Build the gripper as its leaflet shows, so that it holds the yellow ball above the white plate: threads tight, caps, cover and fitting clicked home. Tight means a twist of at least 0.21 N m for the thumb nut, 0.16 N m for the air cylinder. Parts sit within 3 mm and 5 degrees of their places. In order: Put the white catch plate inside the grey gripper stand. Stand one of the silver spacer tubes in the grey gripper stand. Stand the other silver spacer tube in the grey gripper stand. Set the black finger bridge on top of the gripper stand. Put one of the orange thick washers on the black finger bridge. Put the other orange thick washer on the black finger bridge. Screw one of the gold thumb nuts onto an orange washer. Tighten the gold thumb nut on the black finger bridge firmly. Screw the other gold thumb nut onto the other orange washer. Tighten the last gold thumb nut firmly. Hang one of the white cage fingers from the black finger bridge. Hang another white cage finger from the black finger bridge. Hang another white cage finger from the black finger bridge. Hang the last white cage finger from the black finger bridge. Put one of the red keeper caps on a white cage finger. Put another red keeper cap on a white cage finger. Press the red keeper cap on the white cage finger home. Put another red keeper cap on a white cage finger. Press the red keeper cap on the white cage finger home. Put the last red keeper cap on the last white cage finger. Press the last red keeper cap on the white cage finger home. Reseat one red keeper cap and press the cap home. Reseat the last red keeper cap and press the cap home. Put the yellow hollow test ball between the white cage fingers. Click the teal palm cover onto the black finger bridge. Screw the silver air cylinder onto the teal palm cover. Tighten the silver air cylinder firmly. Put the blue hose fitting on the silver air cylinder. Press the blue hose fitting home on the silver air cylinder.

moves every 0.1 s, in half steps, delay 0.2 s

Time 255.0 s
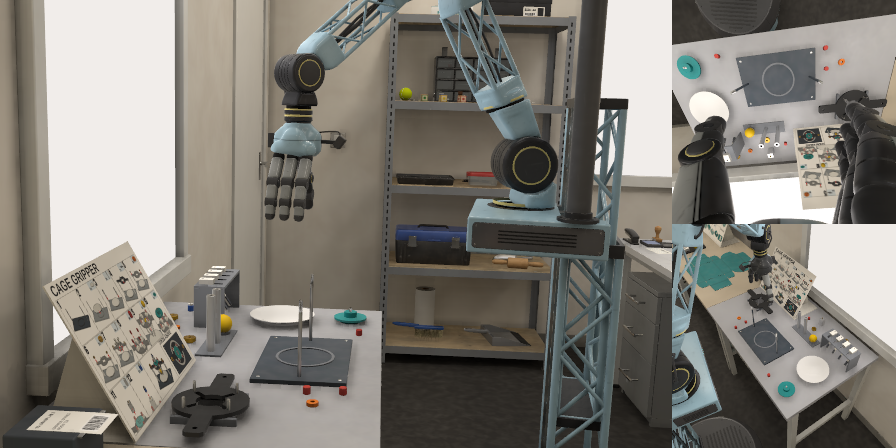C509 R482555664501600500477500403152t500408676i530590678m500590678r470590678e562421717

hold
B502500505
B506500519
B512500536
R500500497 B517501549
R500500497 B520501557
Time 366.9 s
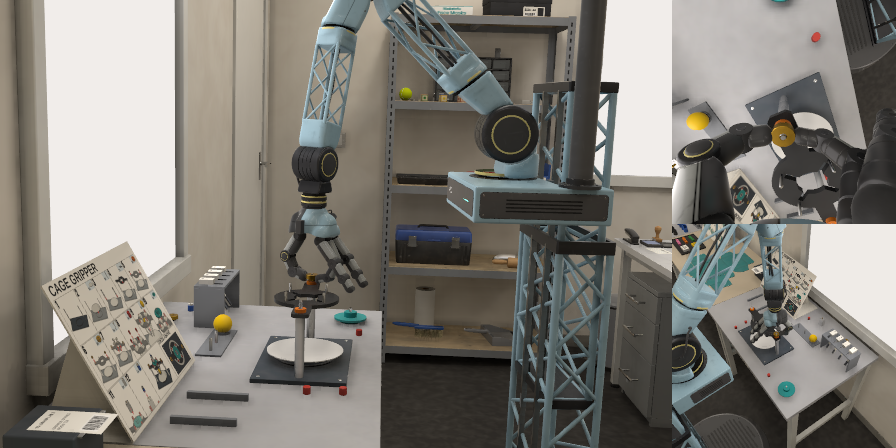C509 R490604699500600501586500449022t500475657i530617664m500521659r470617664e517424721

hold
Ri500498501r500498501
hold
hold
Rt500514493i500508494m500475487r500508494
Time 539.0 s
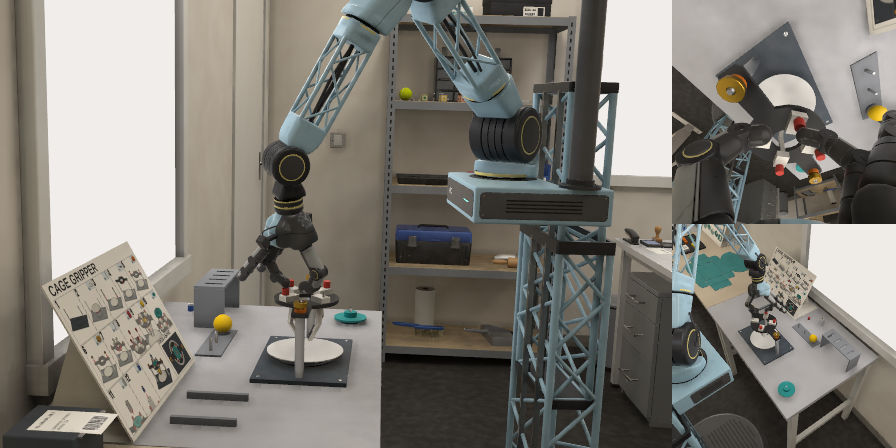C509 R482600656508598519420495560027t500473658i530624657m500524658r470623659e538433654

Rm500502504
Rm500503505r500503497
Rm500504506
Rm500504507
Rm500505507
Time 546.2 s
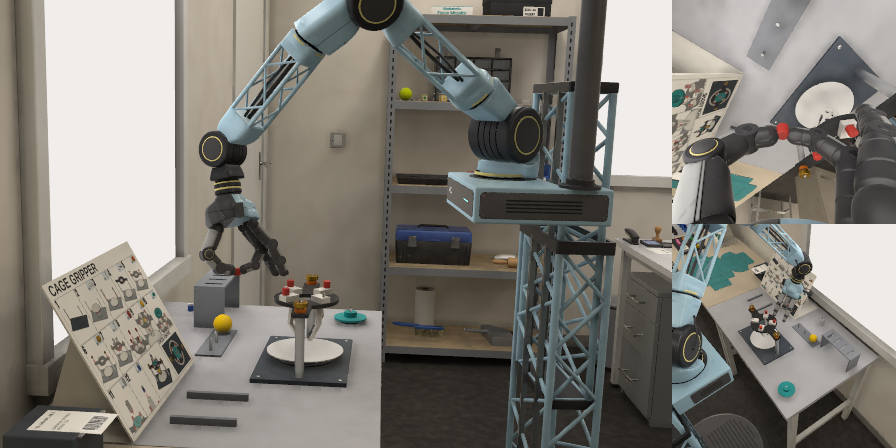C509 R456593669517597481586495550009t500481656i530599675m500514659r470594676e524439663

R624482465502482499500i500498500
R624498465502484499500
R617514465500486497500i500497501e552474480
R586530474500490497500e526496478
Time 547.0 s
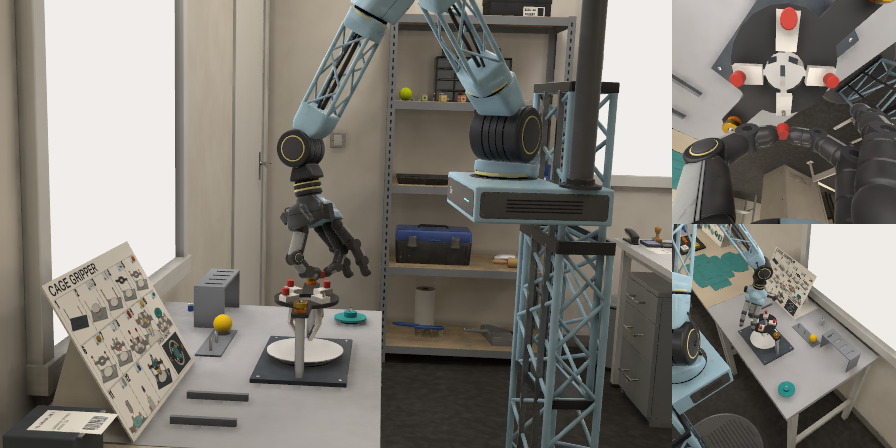C509 R499594657521597485575494566009t500481656i530595676m500514659r470594676e542427658

hold
R498518501
R500534500
R500536500
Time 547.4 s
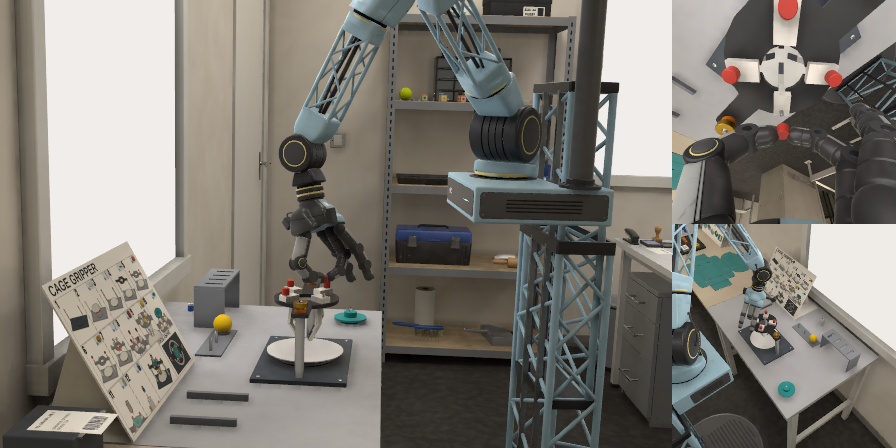C509 R499595657522597485575493566009t500481656i530595676m500514659r470594676e541428658

R502524499
R500510500
R500502500
hold
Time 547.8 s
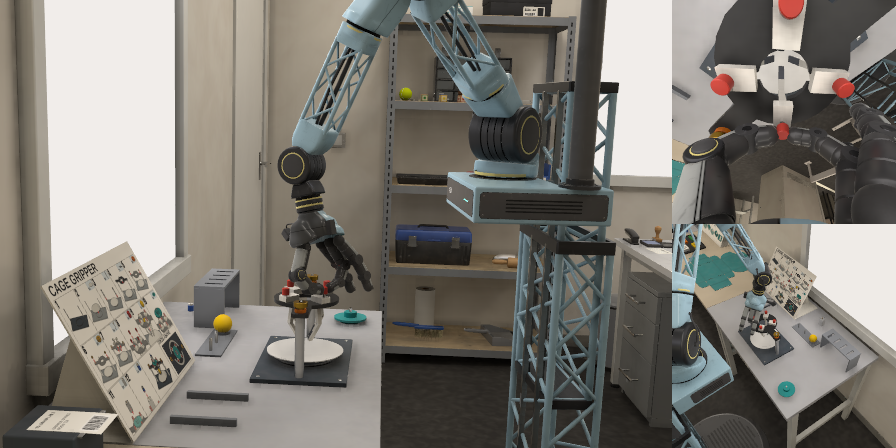C509 R499601657522596485574493566009t500481656i530595676m500513659r470594676e537432657

hold
R500502500t500512494m500481490
R500506500t500504498m500493497
Rt500499500m500499500
Rm500500499
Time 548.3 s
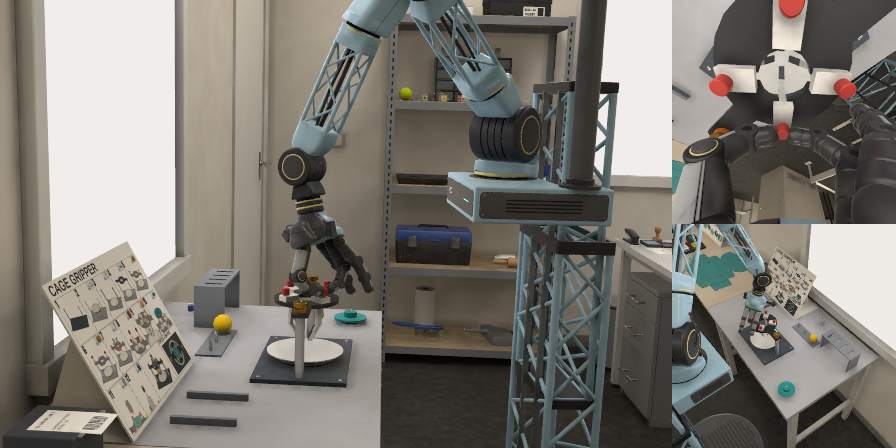C509 R499602657522596485575493566009t500481656i530595676m500514659r470594676e537432657

Rt500499500m500500499
Rt500499500m500500499
R500498500t500497500i500504498m500503500r500504498
R501496502t500492501i500512494m500508500r500512494
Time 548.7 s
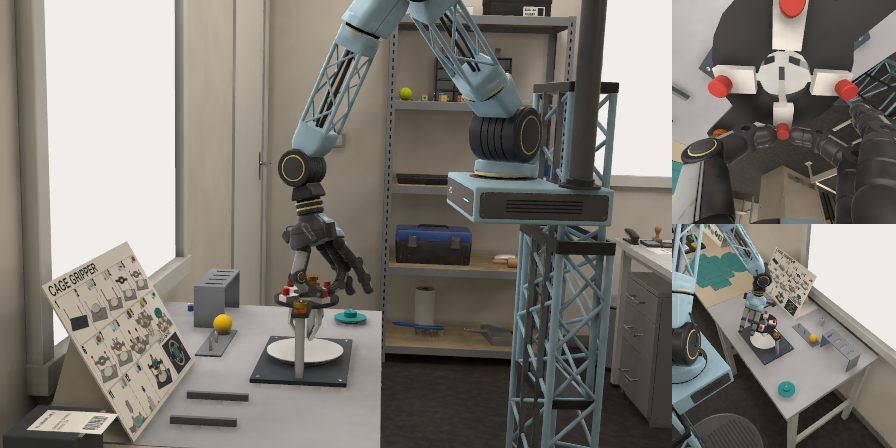C509 R499602657522596485575493566012t500480657i530595676m500516660r470594676e537432657

R501490502t500490501i500517491m500511500r500516492
R498482501t500494501i500516490m500507500r500520488
R494480495t500499500i500516489m500503500
R488482491t500501500i500513490r500512491
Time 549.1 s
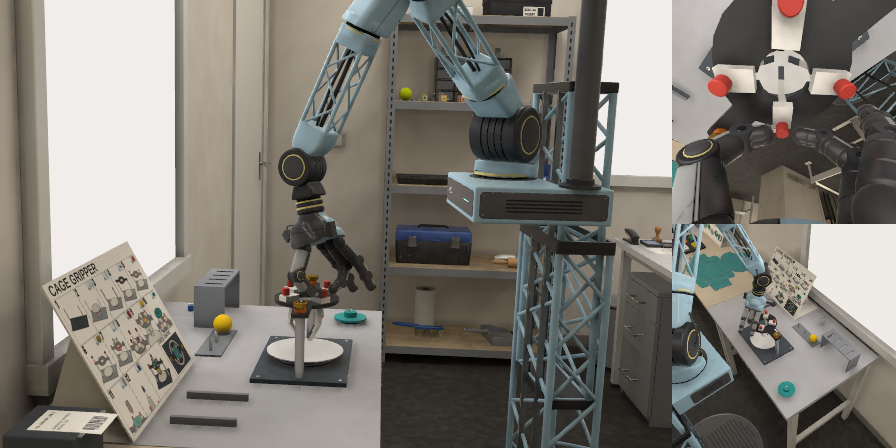C509 R499601657522596485575493566028t500472657i530608669m500524660r470608669e538431657

R481488485r500508494
R475496481t500501501i500503497r500506495
R482504486i500504496
R494510495
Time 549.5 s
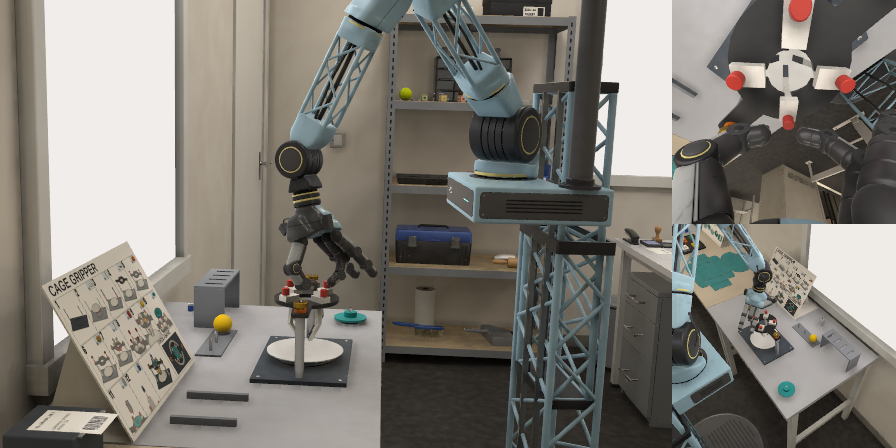C509 R496598655522596485574493566030t500472657i530621660m500525660r470623658e539431656

R501516502r500503497
R502518503i500503497
R503514500m500501502
Rm500502504
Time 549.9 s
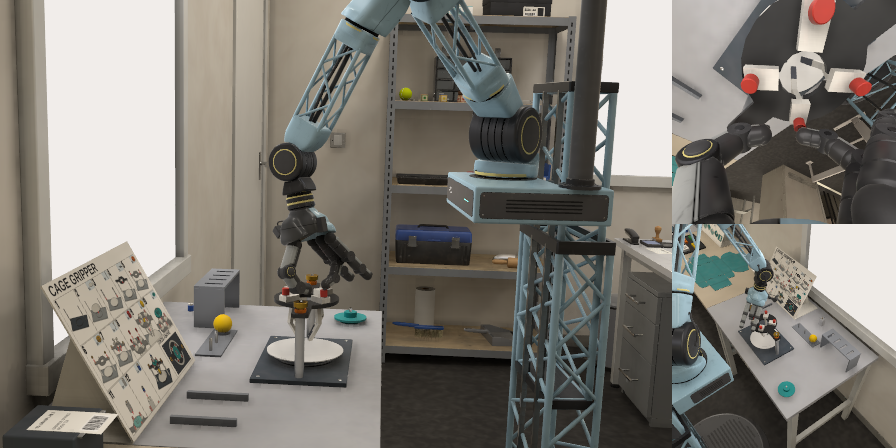C509 R494600654522596485574493566027t500473658i530621660m500524657r470621660e537433655

Ri500503497m500502505
Rm500503506r500504496
Ri500503497
Ri500503497m500504507
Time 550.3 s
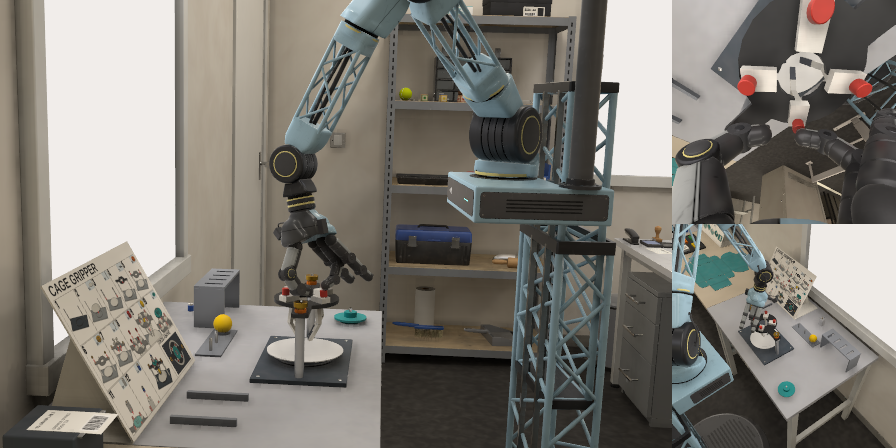C509 R495600654522596486575493566027t500473658i530619662m500523657r470622660e538433655

R499508498i500503497m500505507r500503497
R499494498501492502500i500506494
R497480500501480504500m500506507r500503497
R487474503502452509500
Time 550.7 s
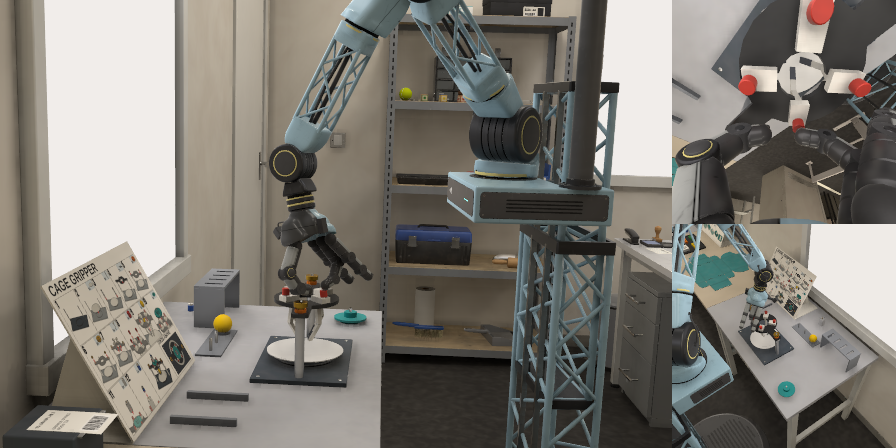C509 R494599654522597487573492568027t500473658i530618663m500524660r470621660e539432655

R475472507503426513500m500502501
R466480506504412515500m500498497r500503497
R468488507502410516500m500497496
R469494509499410516500
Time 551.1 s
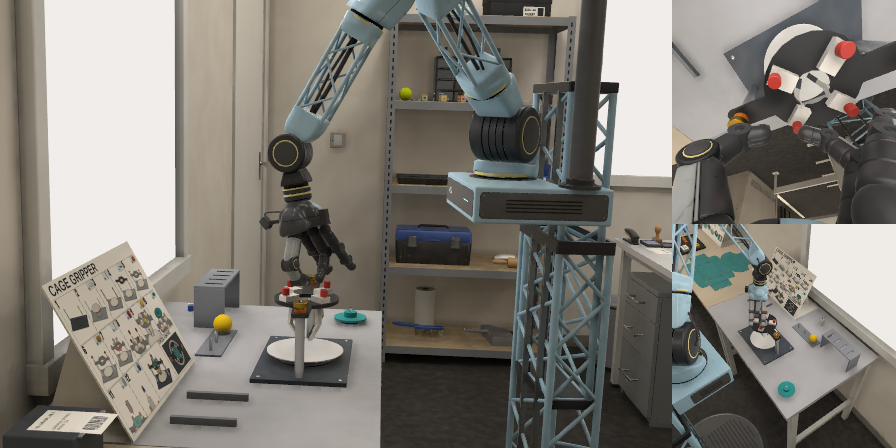C509 R490594655518598498534496594031t500473658i530619662m500528663r470621661e542429655

R467498510497410515500r500503497
R465502510494410515500
R466506511493414513500r500503497
R471510512493430511500r500503497
